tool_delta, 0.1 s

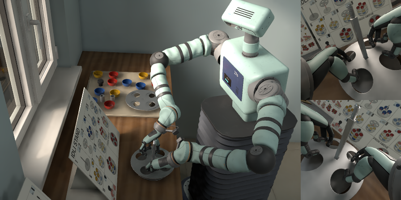R 49 1042 1044, 6 95 -32, -97 -2 -26, 17, tips 14 18 91, 14 59 92, 5 37 53. L 72 1042 961, -11 93 35, 97 2 25, 18, tips 14 -18 91, 14 -58 92, 5 -38 53. Base. Camera 1070, 3 58 81, 100 -5 0

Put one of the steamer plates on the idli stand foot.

R498499504500500500498i500500500m500500500 L498500503500500500498i500500500m500500500 B500500500
